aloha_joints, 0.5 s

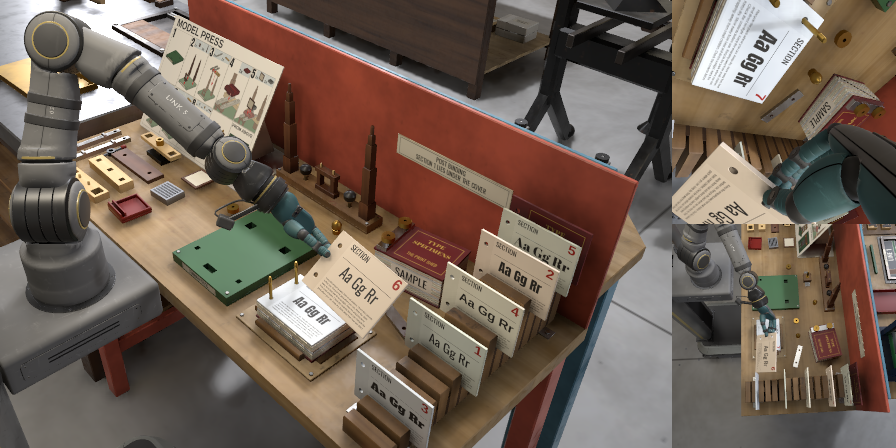R joints -49 28 -93 132 -38 -3 -53, 349 -343 1075, -5 -98 -17, 70 9 -71, 0, tips 13 33 104, 18 44 105, 7 45 105. Torso joints 593. Base. Camera -235 -948 1765, 56 57 -60, 72 -69 3
[-0.859, 0.492, -1.620, 2.305, -0.658, -0.054, -0.927, 0.00, 0.013, 0.033, 0.104, 0.018, 0.044, 0.105, 0.007, 0.045, 0.105, 0.593, 0.000, 0.000, 0.000]

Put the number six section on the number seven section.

[-0.928, 0.445, -1.410, 2.236, -0.677, 0.448, -1.044, 0.00, 0.019, 0.065, 0.085, 0.016, 0.022, 0.093, 0.004, 0.036, 0.100, 0.593, 0.000, 0.000, 0.000]
